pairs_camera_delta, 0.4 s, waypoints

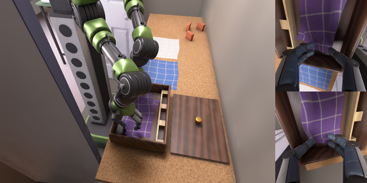R -31 132 648, 20 68 70, 96 0 -28, 36, tips 0 -27 145, 12 26 147, -12 26 147. L 6 -5 772, 20 69 70, -96 0 28, 35, tips 0 27 145, 12 -25 146, -12 -26 146. Base. Camera 1451, 0 -67 -74

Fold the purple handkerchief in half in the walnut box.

R: position x=+43 y=-37 z=-53 rotation rx=-2.6 ry=+8.1 rz=-7.2 grip=+1 thumb thumb_x=+0 thumb_y=+0 thumb_z=+0 index index_x=+0 index_y=+0 index_z=+0 middle middle_x=+0 middle_y=+0 middle_z=+0 | L: position x=+43 y=-37 z=-53 rotation rx=-2.4 ry=+8.0 rz=-7.1 grip=+1 thumb thumb_x=+0 thumb_y=+0 thumb_z=+0 index index_x=+0 index_y=+0 index_z=+0 middle middle_x=+0 middle_y=+0 middle_z=+0 | base forward=+0 left=+0 turn_left=+0.0
